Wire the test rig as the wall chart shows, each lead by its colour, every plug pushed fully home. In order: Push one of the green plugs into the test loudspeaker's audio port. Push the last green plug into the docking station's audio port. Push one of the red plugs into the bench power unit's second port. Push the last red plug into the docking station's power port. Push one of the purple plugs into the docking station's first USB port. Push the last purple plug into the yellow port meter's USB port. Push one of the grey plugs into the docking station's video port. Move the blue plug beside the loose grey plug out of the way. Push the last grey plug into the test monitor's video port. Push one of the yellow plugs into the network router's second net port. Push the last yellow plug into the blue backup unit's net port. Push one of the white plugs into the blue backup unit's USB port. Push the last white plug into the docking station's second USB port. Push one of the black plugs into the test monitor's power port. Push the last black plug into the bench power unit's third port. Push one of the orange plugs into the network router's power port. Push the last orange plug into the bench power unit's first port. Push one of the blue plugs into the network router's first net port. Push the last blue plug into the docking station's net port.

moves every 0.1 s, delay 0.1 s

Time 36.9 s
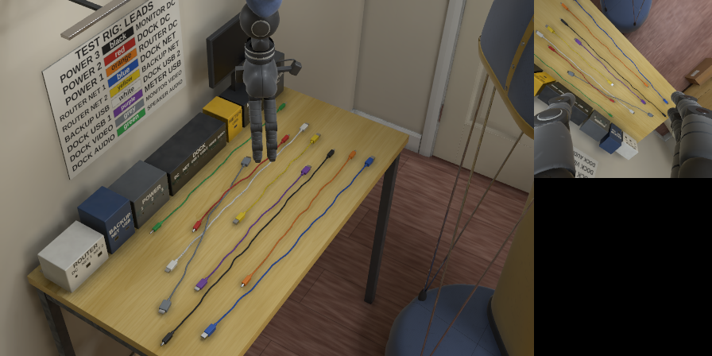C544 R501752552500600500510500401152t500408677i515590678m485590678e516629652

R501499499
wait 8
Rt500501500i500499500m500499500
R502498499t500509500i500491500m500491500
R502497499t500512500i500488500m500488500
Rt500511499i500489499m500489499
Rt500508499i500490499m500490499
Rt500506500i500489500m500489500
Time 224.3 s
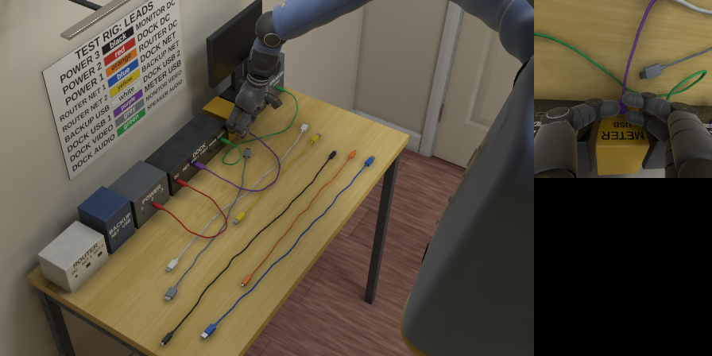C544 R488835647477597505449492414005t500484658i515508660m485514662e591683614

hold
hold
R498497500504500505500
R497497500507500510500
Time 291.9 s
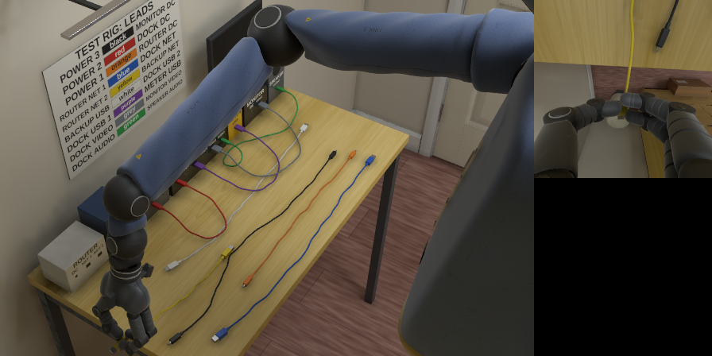C544 R427828464487597479583499445001t500486658i515505658m485514663e511695550

R479498474
R491495494500507501500
R501492513500515501500
R506493527499518501500
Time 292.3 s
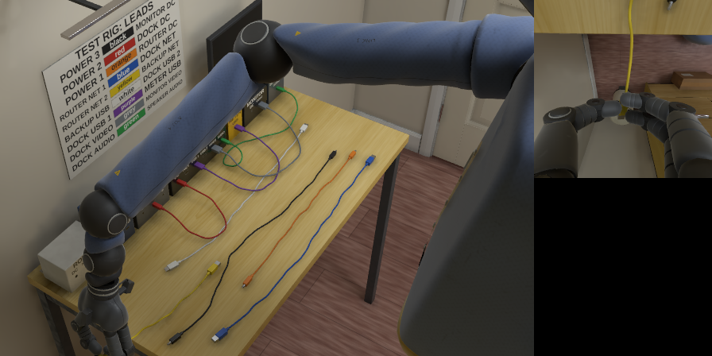C544 R419826457485597480579500438001t500486658i515505658m485514663e505696538

R506494530499518500500
R506495531499518500500
R506496529499517500500
R506497530499517500500
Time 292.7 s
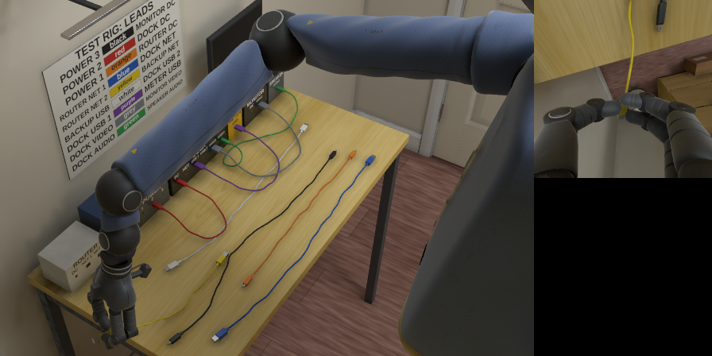C544 R422824470480597484559499419001t500486658i515505658m485514663e512698550

R505497530499518500500e513503519
R505498529499518500500
R505498529499517500500
R505499530500517500500
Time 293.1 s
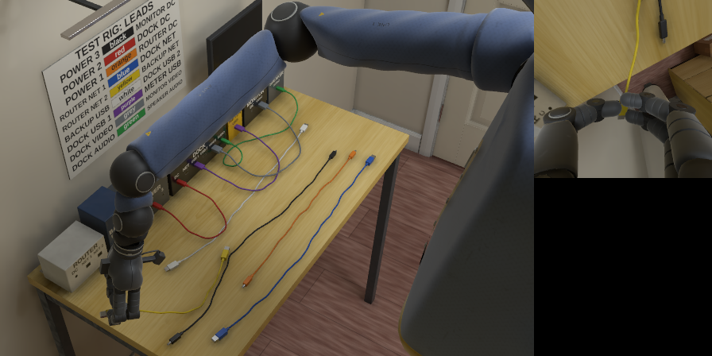C544 R424824484476596488535497406001t500486658i515505658m485514663e519700560

R505499530500518500500
R504501530499518500500
R502502530499518500500
R500502529500517500500
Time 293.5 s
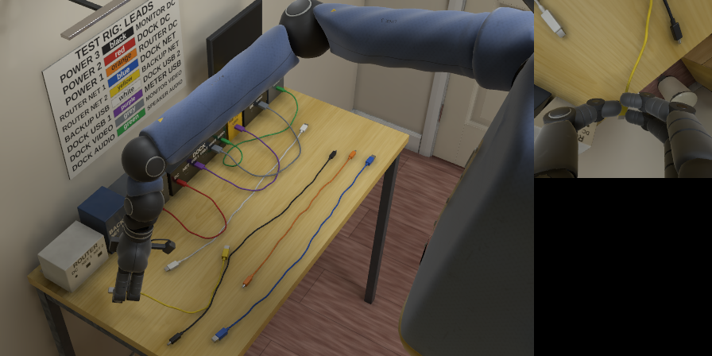C544 R426824498473596494508496400001t500486658i515505658m485514663e527703568

R498503529500517500500e508504507
R495506528500518501500e506506504
R493507528500518501500e504509501
R490510526500517500500e502511497
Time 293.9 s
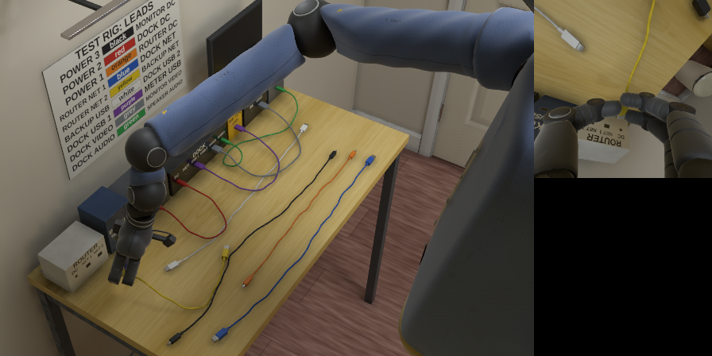C544 R425827512472596500481495402001t500486658i515505658m485514663e531705572

R486510524500518501500e499511493
R487511517500518501500
R488510512500516501500
R490506506500510501500
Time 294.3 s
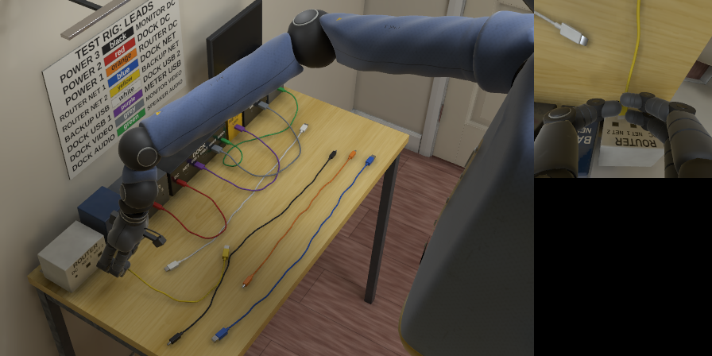C544 R419832522473596507456494411001t500486658i515505658m485514663e531710569

R494503503
R498501501
hold
hold
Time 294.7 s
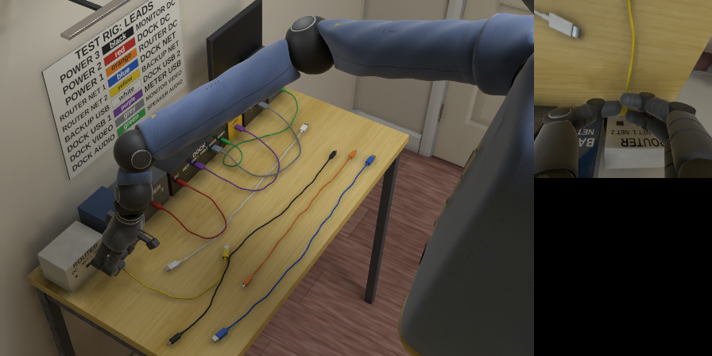C544 R417833524472596508451493413001t500486658i515505658m485514663e530712567

R494500503499501501500
R487501507497502502500
R489501506
R494500503
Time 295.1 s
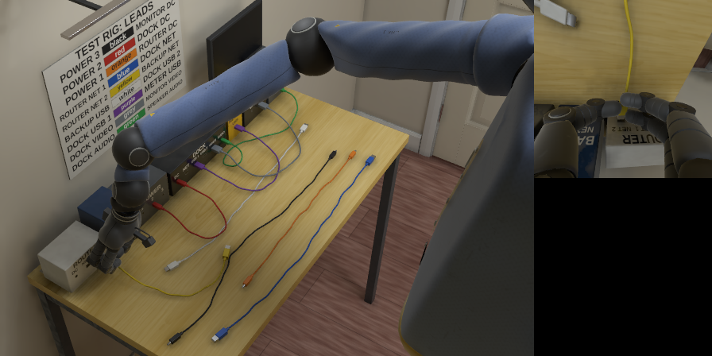C544 R413834526471596506449490414001t500486658i515505658m485514663e530713567

R496498500500500501500
R496498501
R496498502
R496498502
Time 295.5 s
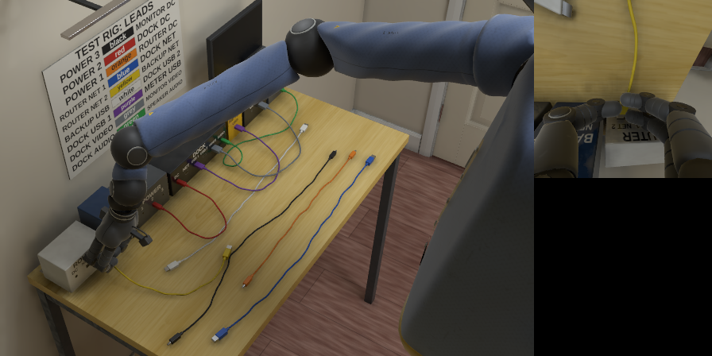C544 R412834527470595506449490414001t500487658i515505658m485515663e529713566

R497498502
hold
hold
hold
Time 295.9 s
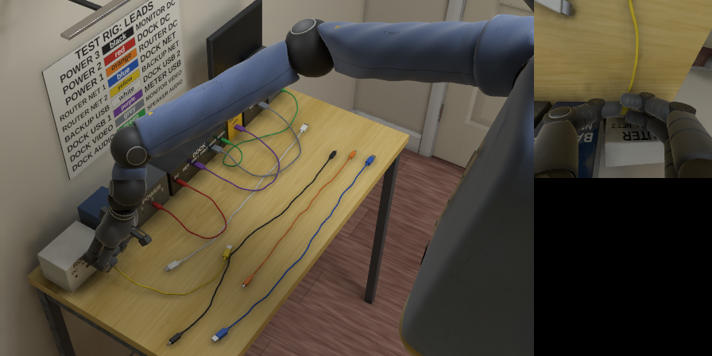C544 R412834527470595506449490414000t500487658i515505657m485515663e529713566

hold
R503497498501498501500
R507497495502496501500
R505498495t500505498m500490494
R499498499t500504499i500501501m500491495
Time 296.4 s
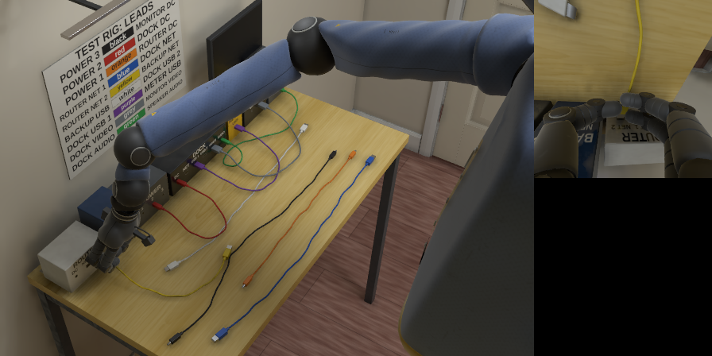C544 R413834526469595506453490412000t500487658i515505657m485515663e530713567

R496499501500499500500
R496500501t500504498m500490495
R497500501
R497499501
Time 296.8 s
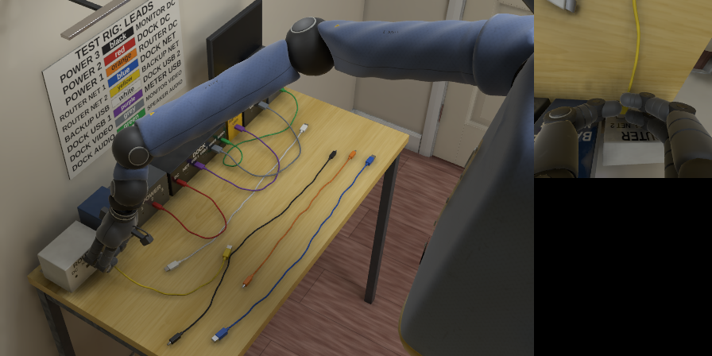C544 R412834527469595506453490412001t500487659i515505658m485515663e530712567

R496498502t500506497i500500501
R495498502i500499500m500489494
Rt500507496
hold
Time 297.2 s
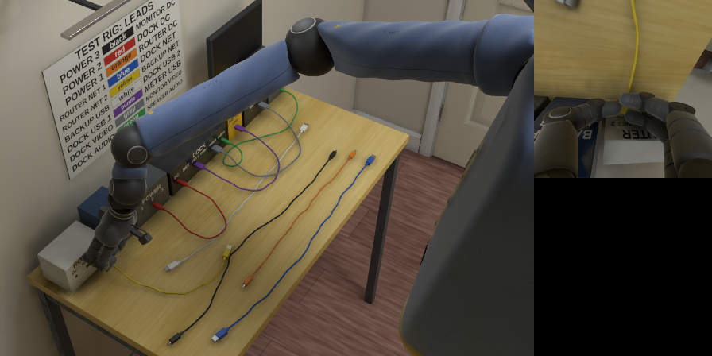C544 R411834527469595506453490412001t500486659i515505658m485514663e529712566

Ri500499500
hold
R498499500
R496499501t500506496
R495499502501500501500t500506497i500500501m500490495
R494498502503500504500t500505497i500501501e499498500
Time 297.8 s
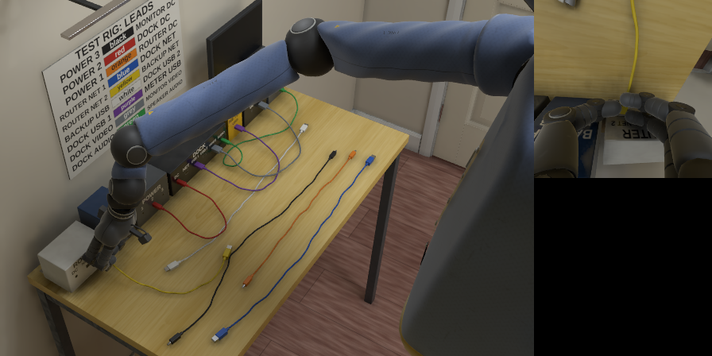C544 R411834528469595506453490412001t500486659i515504657m485514663e529712566

R494498502505500508500m500491495e504499505
R494498502506500510500
R495498502507500511500t500505497
R494497502507501511500
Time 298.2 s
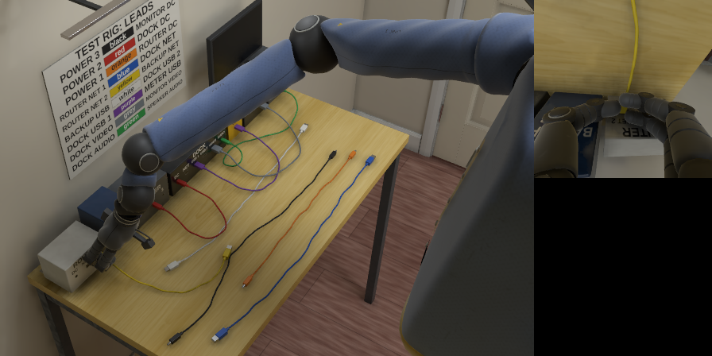C544 R410834528459590513455492411001t500486659i515504656m485514663e531712568

R493496503506501511500
R493496503506500511500t500506497m500492496
R492496504506500510500
R492496504504500507500i500503504
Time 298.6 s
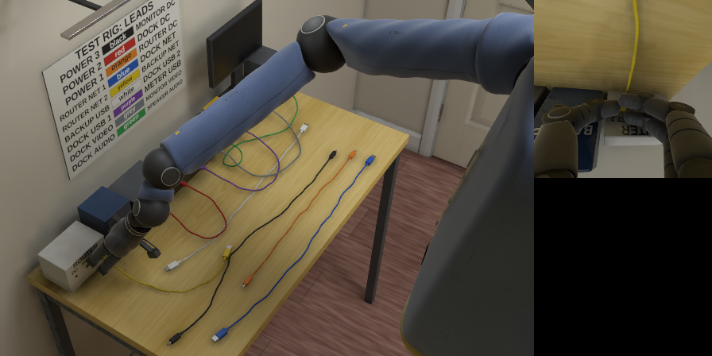C544 R409834529446582521456494411000t500485659i515503655m485509660e535714571

hold
hold
R498498500t500507496i500503504
R502498498t500508496i500501504m500497499e499498501
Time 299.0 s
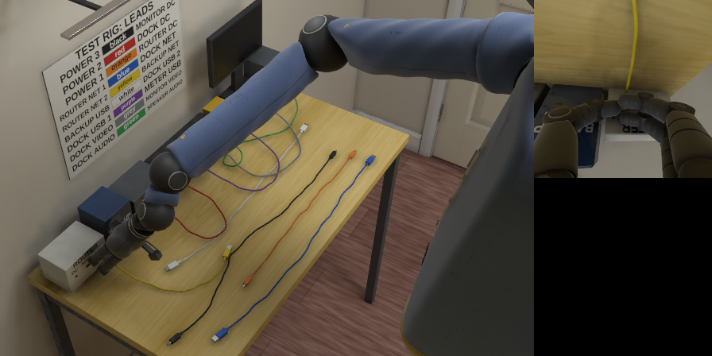C544 R409834529443579523456494411000t500486659i515503654m485506659e536715572

R503498497t500503497i500506504m500502500
R502496496t500494500i500513504m500511501
R503493495t500489500i500519504m500518502
R506490494500502500500t500488501i500518504
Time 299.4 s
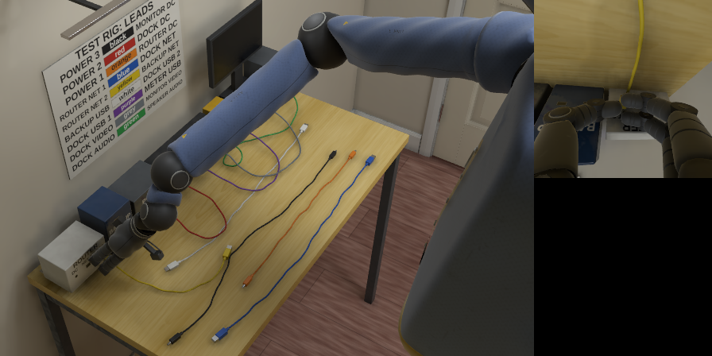C544 R410833528443579523456494410003t500485658i515509657m485511659e537713574

R514487496500508498500i500511502m500509501
R522486497499515495500t500497500i500504501
R529486498498518494500e503517493
R534488500498519495500e504517493
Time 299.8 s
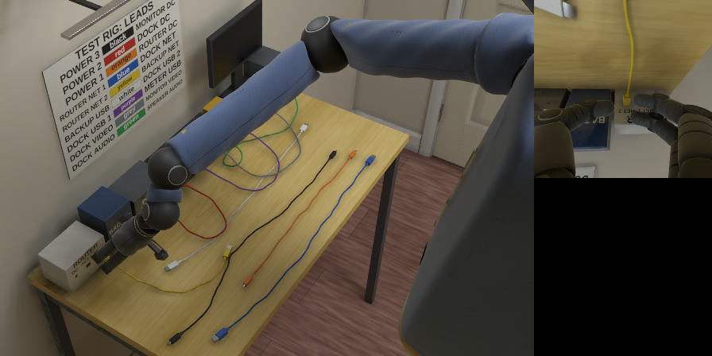C544 R417827527450581529443494418025t500475658i515524660m485523660e538716574

R536490502498519495500e504518493
R536493503497519494500e502519490
R536494504497519494500e498511491
R536496505497519495500e491494495
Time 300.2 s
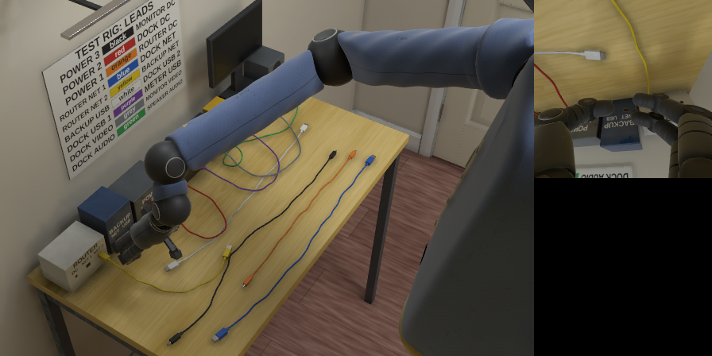C544 R434824529464586536422494437026t500475659i515524660m485523660e541723572

R536497505497519495500e486481499
R537498506496519495500e485472502
R538500507496520495500e486466505
R538500508495520495500e489467506
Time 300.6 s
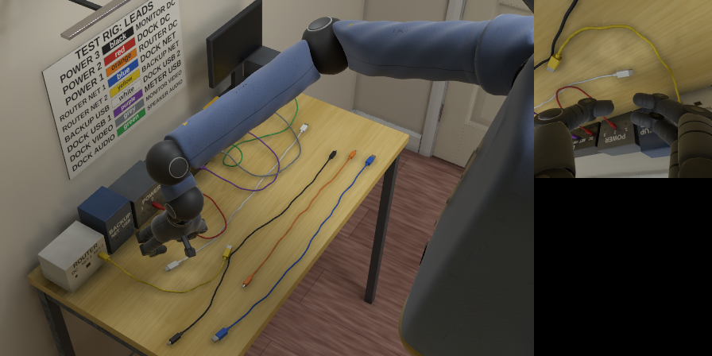C544 R450823532479590539408495461026t500475659i515524660m485523660e538717573

R537502507495519495500e495472509
R537504506494519496500e499476510
R537506506494519496500e502478511
R536508507494519497500e503478511
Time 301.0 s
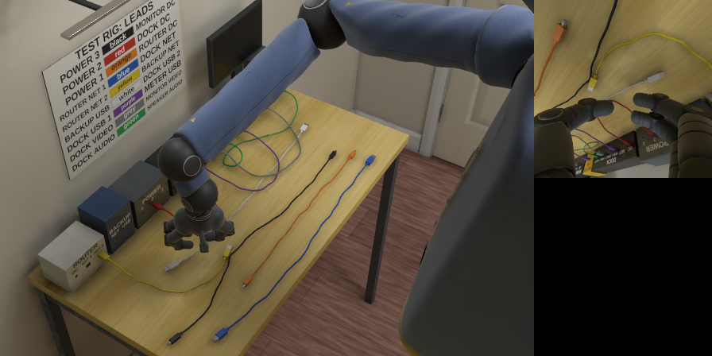C544 R467825535493593535401497489026t500475659i515524660m485523660e537704578

R531510506494519498500e503479510
R524510504494518498500e501481507
R516508502495515498500e499484504
R510505501496511499500e498487502
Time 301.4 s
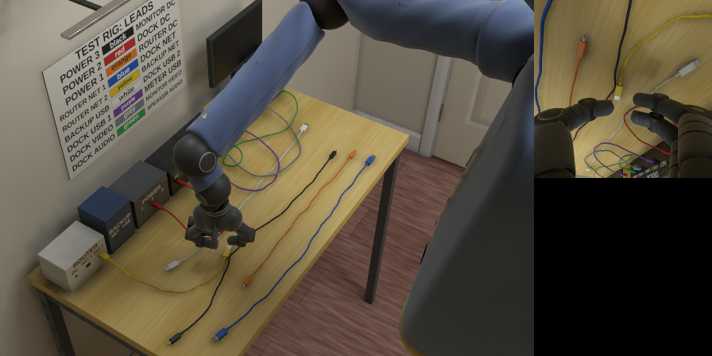C544 R479830537504596528401499516026t500475659i515524660m485523660e537694582

Re500493502
R502499499499502500500
R501499499
hold
